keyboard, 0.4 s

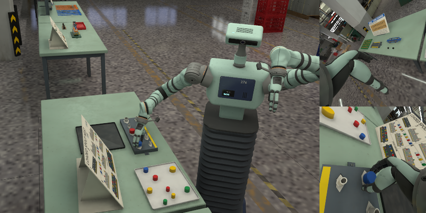R -72 1010 1561, -1 100 2, -41 1 -91, 42, tips 12 10 105, 17 64 105, 4 65 105. L 481 571 1213, 0 100 0, 20 0 98, 81, tips 13 10 103, 18 -89 104, 3 -90 105. Base. Camera 1056, 2 44 90, 100 -4 0

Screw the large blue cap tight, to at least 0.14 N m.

R> d1 w1 q48 thumb 0 3 0 index 1 1 0 L> s1
